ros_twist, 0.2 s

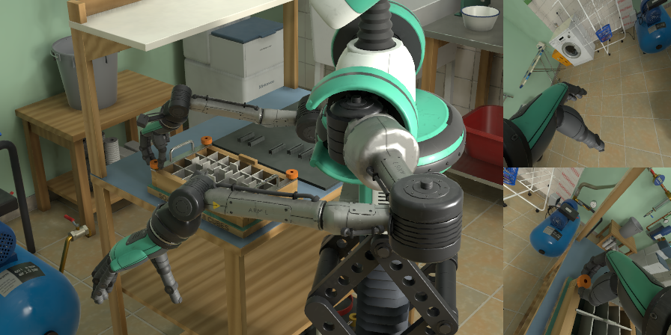R 584 -313 895, 1 1 -100, 82 -57 0, 23, tips 14 27 124, 24 65 125, 7 65 125, -10 41 57, -22 41 52. L 336 449 1069, 0 0 -100, -100 0 0, 96, tips 15 12 123, 21 -106 124, 4 -106 125, -13 -107 122, -28 -104 102. Base. Camera -84 1411 1833, 21 -86 -47, -98 -22 -3

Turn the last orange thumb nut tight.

right_twist: {linear: {x: -0.001, y: -0.003, z: 0.000}, angular: {x: -0.02, y: 0.01, z: -2.23}}
right_gripper: {position: 0.008}
right_thumb: {thumb_x: -0.002, thumb_y: -0.042, thumb_z: 0.016}
right_index: {index_x: 0.004, index_y: 0.021, index_z: 0.007}
right_middle: {middle_x: 0.000, middle_y: 0.019, middle_z: 0.006}
right_ring: {ring_x: 0.000, ring_y: 0.000, ring_z: 0.000}
right_little: {little_x: 0.000, little_y: 0.000, little_z: 0.000}
left_twist: {linear: {x: 0.000, y: 0.000, z: 0.000}, angular: {x: 0.00, y: 0.00, z: 0.00}}
left_gripper: {position: 0.096}
left_thumb: {thumb_x: 0.000, thumb_y: 0.000, thumb_z: 0.000}
left_index: {index_x: 0.000, index_y: 0.000, index_z: 0.000}
left_middle: {middle_x: 0.000, middle_y: 0.000, middle_z: 0.000}
left_ring: {ring_x: 0.000, ring_y: 0.000, ring_z: 0.000}
left_little: {little_x: 0.000, little_y: 0.000, little_z: 0.000}
cmd_vel: {linear: {x: 0.000, y: 0.000}, angular: {z: 0.00}}
